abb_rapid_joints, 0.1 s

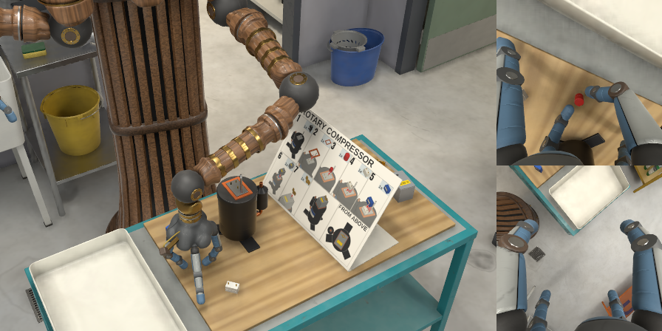R joints 93 101 -63 112 112 -93 94, 532 -514 443, 25 13 -96, 37 -93 -3, 195, tips 0 -110 179, 109 0 179, 0 109 179, -109 0 179. L joints 17 84 -100 82 -95 79 -29, 723 -21 37, 0 0 -100, -8 -100 0, 38, tips 0 29 179, 140 0 163, 0 -29 179, -145 0 158. Torso joints 342. Base. Camera 1860 -166 1359, -73 19 -65, 26 97 -1
T_ROB_R: MoveAbsJ [93.2,101.1,-63.2,112.4,111.8,-93.2,94.2], vmax, fine, tool0;
T_ROB_R: g_MoveTo 195.4;
T_ROB_R: Set_thumb [0.0,-109.6,178.9];
T_ROB_R: Set_index [109.4,0.0,179.0];
T_ROB_R: Set_middle [0.0,109.4,179.0];
T_ROB_R: Set_ring [-109.4,0.0,179.0];
T_ROB_L: MoveAbsJ [17.4,83.6,-100.0,82.3,-95.2,79.1,-28.7], vmax, fine, tool0;
T_ROB_L: g_MoveTo 38.4;
T_ROB_L: Set_thumb [0.0,29.2,179.1];
T_ROB_L: Set_index [140.1,0.0,162.7];
T_ROB_L: Set_middle [-0.2,-28.8,178.9];
T_ROB_L: Set_ring [-145.4,0.0,158.2];
Set_torso [342.4];
Set_base [0.0,0.0,0.0];

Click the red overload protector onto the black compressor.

T_ROB_L: MoveAbsJ [17.4,83.6,-100.0,82.2,-95.2,79.1,-28.8], vmax, fine, tool0;
T_ROB_L: g_MoveTo 34.8;
T_ROB_L: Set_thumb [0.0,26.2,179.1];
T_ROB_L: Set_index [145.7,0.0,157.0];
T_ROB_L: Set_middle [-0.2,-25.8,178.9];
T_ROB_L: Set_ring [-146.3,0.0,157.6];
Set_base [-0.1,0.1,0.0];
